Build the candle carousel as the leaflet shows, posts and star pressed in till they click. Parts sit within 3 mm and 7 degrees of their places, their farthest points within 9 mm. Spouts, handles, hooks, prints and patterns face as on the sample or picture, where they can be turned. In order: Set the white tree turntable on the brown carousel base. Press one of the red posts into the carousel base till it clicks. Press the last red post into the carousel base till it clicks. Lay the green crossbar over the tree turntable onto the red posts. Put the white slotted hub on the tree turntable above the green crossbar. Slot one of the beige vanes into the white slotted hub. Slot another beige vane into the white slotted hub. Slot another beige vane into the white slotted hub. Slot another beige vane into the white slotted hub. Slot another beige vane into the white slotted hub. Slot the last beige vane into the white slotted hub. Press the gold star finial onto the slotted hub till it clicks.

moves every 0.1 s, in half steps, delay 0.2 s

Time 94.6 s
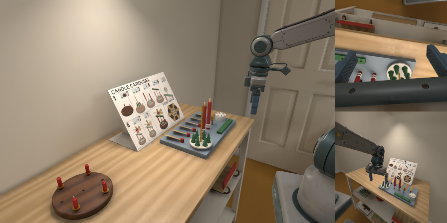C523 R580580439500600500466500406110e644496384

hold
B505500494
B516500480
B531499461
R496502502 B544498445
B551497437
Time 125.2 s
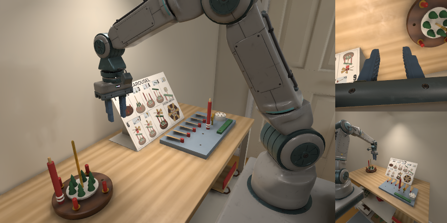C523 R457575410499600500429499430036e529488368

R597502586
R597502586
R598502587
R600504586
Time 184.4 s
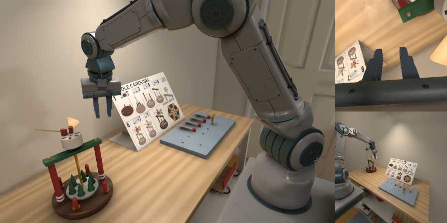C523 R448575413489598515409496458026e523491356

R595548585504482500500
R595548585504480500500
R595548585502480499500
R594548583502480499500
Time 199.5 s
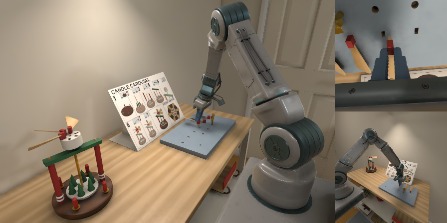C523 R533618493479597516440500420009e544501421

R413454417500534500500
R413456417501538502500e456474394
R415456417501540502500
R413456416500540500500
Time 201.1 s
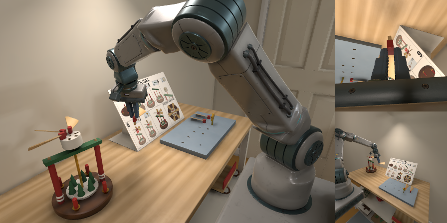C523 R462580422508595529404500528009e511505338

R416458414500536500500
R416458414500534500500
R418460417500532500500
R428468428500526500500
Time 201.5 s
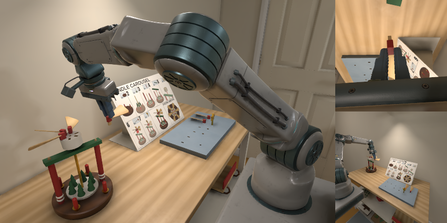C523 R444570404516595526415500553009e503516334

R440480441500518500500
R465496465498510501500
R483508486
R496510497
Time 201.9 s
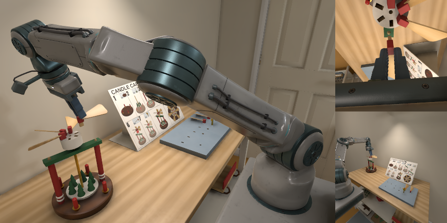C523 R430564390521595524425500566009e496522339

R500506500
hold
hold
hold
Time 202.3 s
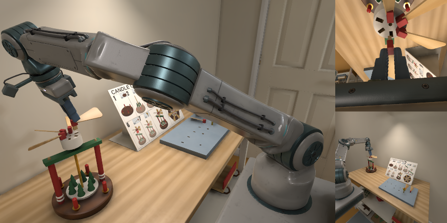C523 R429566388521595523425500567009e496523339

hold
R498508505496502497500
R496514509494504494500
R496516509494504494500
R499512503
R504508498498500501500
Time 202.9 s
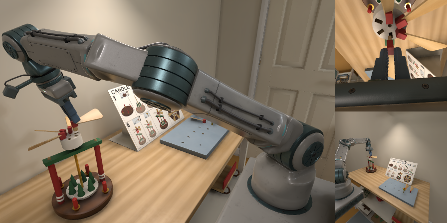C523 R429568389523595521426503568009e495524341

R504508498500500504500
R504508500497500511500
R508506502494500517500e521478472
R510504501492500518500
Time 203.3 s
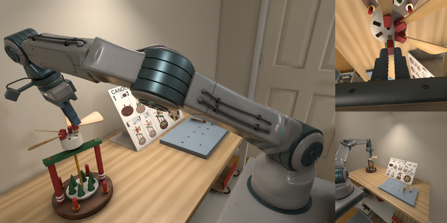C523 R429570390522596519427503568009e495523340

R510506501494500517500
R504510500
R502514499
R497518499500500500500
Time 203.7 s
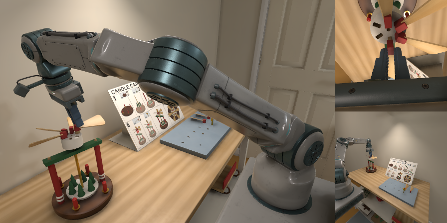C523 R431571390510598514427498568009e500519335

R497520499
hold
R499510498
hold
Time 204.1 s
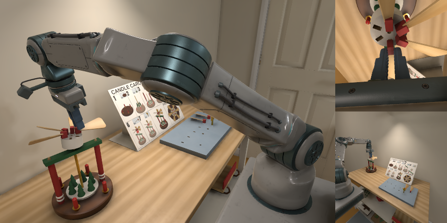C523 R431574390509599514427497568009e500519335

hold
R500504500
R500502500500500500510
R500500500500500500504
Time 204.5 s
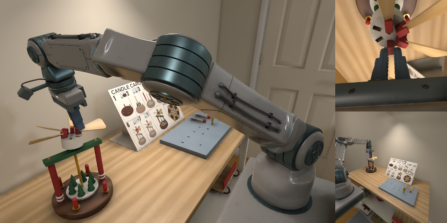C523 R431574390509599514427497568009e500519335

hold
hold
R500500500
hold
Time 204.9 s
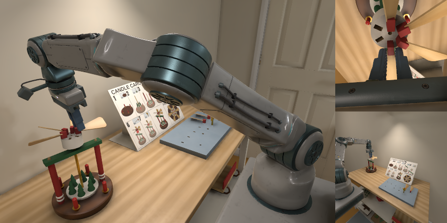C523 R431574390509599514427497568013e500519335

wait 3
R501482502500496500500
R506464506499494498513
R522446524499490498500
R542444543502484499500
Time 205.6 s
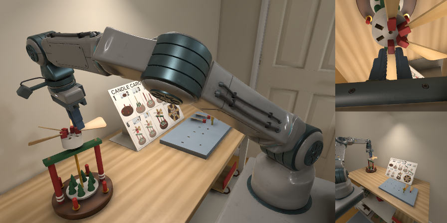C523 R431570390510599514425498566013e500518336

R564466567502478499500
R581498585502472499500e538456507
R589526595501468497500e535458510
R591540594501466497500e534460516
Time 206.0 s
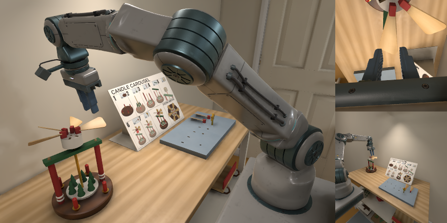C523 R443564403508598516416497554026e507509338

R590544592502464499500e531462527
R588546593504462498500
R588546593504460498500
R588546593504458498500
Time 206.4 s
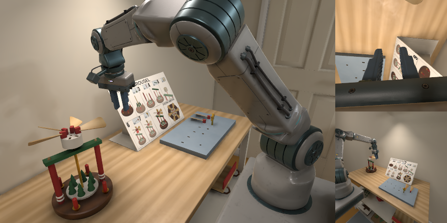C523 R462573422504598519405498531026e514501343

R588546593502456499500
R587546591502456499500e525472571
R587546591504456498500
R587546591504456498500
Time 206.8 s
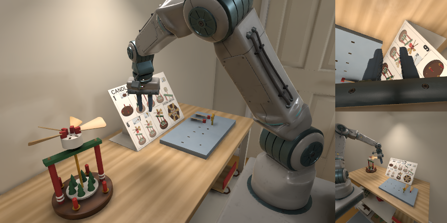C523 R480583441498598520400498500026e520493357

R589544590502456499500
R590544592502456499500
R589546590504456500500e525502596
R587546591503458501500e524510597
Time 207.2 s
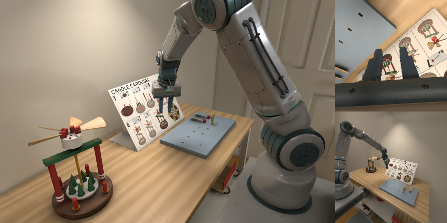C523 R498592460492598521405499469026e526490376

R589546590502460499500e526516602
R590546592502460499500e531520606
R589546590503462501500e536526606
R589548588503464501500e539534604
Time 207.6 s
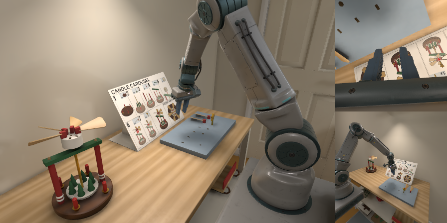C523 R516602479486597519418499442026e531493397

R590546590503466501500e541542603
R589546588503470501500
R582546583501474502500
R571544571501480502500
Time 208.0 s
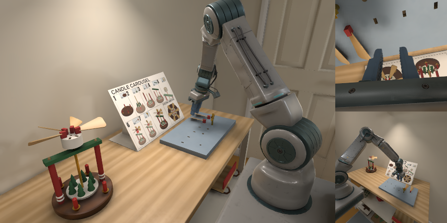C523 R534612498480597516435500424026e540502419

R546536546502486499500
R523528521
R506516506
R501508502500500500500
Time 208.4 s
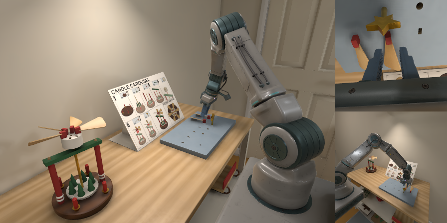C523 R545619508478597514443500418026e546509430

hold
hold
hold
R500512500
R498522501
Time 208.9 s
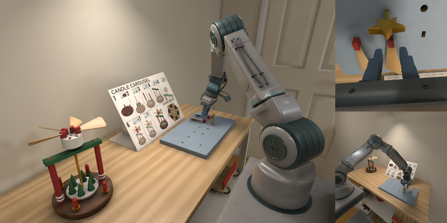C523 R545621509479597514443500418026e546511432

R497526499
R497520499
hold
hold
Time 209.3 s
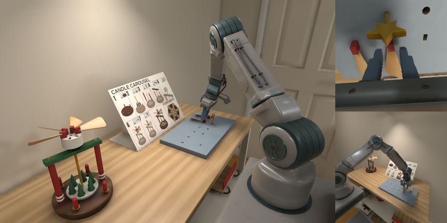C523 R545625509479597514443500418026e546513434

R500500500
R500500500501500502474
hold
hold
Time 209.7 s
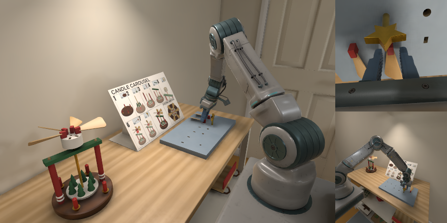C523 R545626509478597514443500418021e546513434

hold
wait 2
R500484500
R498470496500498500500
R484456479500492500500
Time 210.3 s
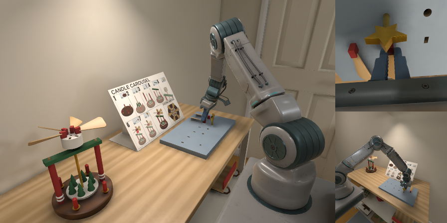C523 R545626509478596515443500418009e547513434

R467456457500484500500e488462457
R447454429500474500500e484450442
R430456406498468501500e490444432
R424458396498462501500e497444429
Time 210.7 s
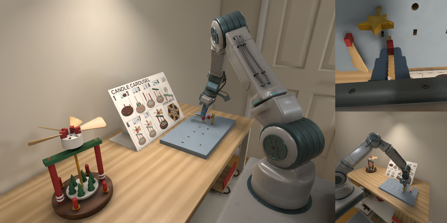C523 R540617503477596513450500413009e545504425

R423460394499456503500e500450429
R422460395499452503500
R421460393496450502500
R422460392496448502500
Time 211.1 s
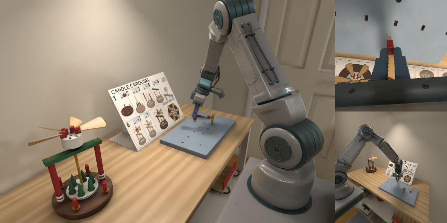C523 R524608481473596506477500403009e545493410

R423460394496446502500
R425458393498444501500
R423458394498442501500
R425460393496442502500
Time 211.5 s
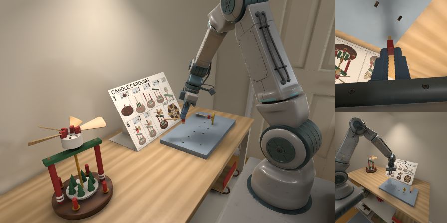C523 R508600459472596494515498401009e547486397

R426460395496442502500
R426458395496440502500
R425458393496440502500
R425460393496440502500
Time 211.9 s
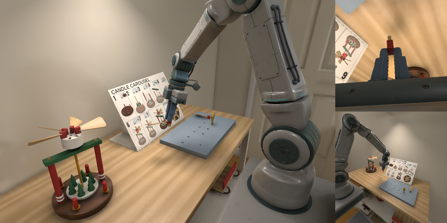C523 R493591437476595482555497416009e548483388

R424460396496442502500
R424458400496444500500e472506479
R420460405496444500500
R413460409497446499500
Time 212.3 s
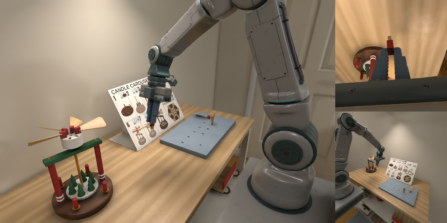C523 R477582414486595471585497447009e544483383

R407460414497448499500
R402460422497452499500
R399462428496454502500
R394462435498458501500
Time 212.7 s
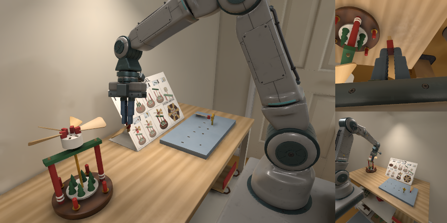C523 R462575398497594467598495479009e536486382

R391462443497462499500
R399470453497470499500
R415482467498476501500
R446498482498486501500
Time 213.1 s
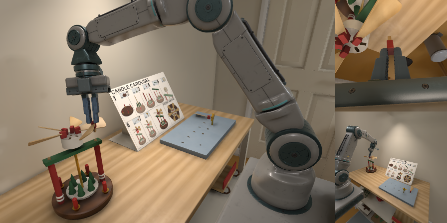C523 R437566383510594466599494513009e514500383

R473510492500494500500
R492512498
hold
hold
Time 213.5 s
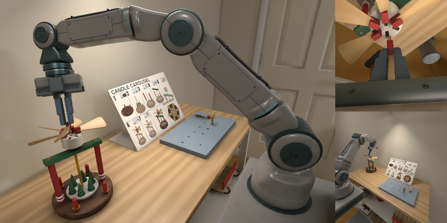C523 R427566379513593467597494522009e506508383

hold
hold
R500506500497500499500
R499512498496498497500
R497514499
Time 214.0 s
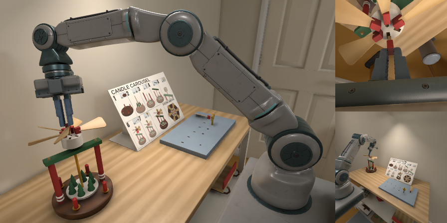C523 R427566379513594467597495522009e506508383

R499510498
R502508499
R502508499503500501500
R500508496511500503500
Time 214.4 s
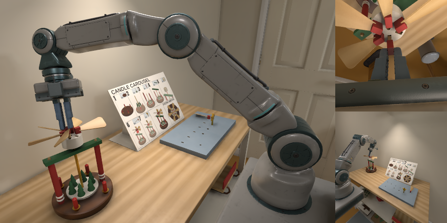C523 R427569379514593466597494523009e505509383

R502506492517500506500
R506508490520500507500e517472465
R505508493519500506500
R502512495513500502500
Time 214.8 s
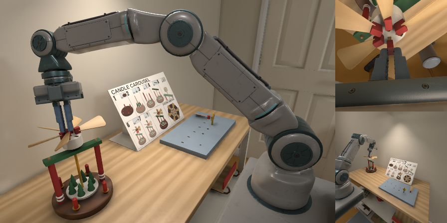C523 R427570378511596473597495523009e507505379

R500514500
R499518503
R499520503
hold
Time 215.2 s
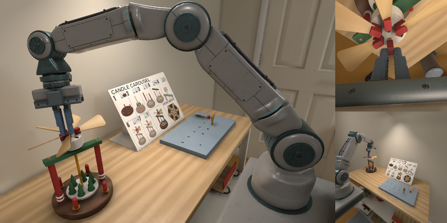C523 R427572377510598481597495522009e508504376

R499510503
hold
hold
R500504500
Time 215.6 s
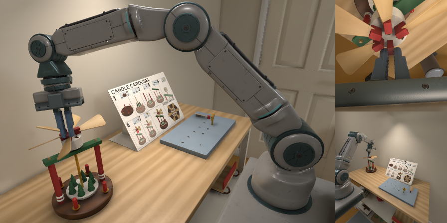C523 R427573377509598481597495522009e508504376

R500502500500500500510
R500502500500500500504
hold
hold
hold
